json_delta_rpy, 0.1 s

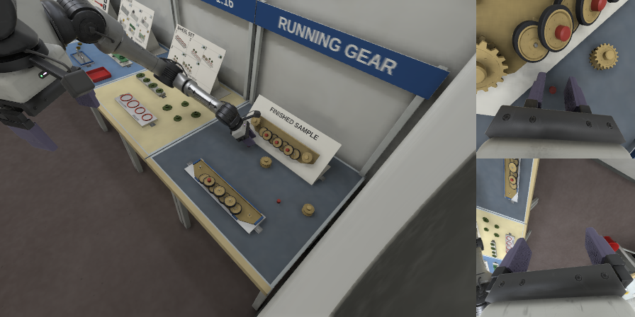R 496 38 537, 2 6 -100, 51 -86 -5, 94. L 422 623 45, 51 41 -75, 63 -78 0, 35. Base. Camera 894 21 799, -44 48 -76, 70 71 5

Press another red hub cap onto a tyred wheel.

{"left": {"position": {"x": -0.2, "y": 0.2, "z": -5.7}, "grip": 0.32}}
